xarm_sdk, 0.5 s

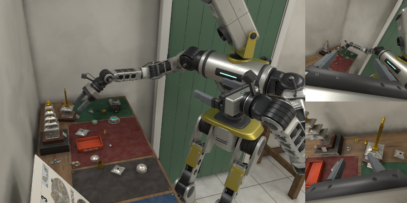R 426 -621 102, 71 -26 -66, -34 -94 0, 68. L 420 88 441, -25 -97 -7, -96 24 12, 110. Base. Camera 1077 398 750, -69 -56 -46, -65 75 6
right.set_servo_cartesian([426.5, -620.6, 101.6, 179.6, -48.8, -19.7])
right.set_gripper_position(528)
left.set_servo_cartesian([419.6, 88.2, 441.3, 120.2, -82.1, -44.3])
left.set_gripper_position(850)
base.move(0.0, 0.0, 0.0)

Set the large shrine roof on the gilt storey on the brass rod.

right.set_servo_cartesian([436.3, -587.4, 90.6, 179.9, -49.8, 0.9])
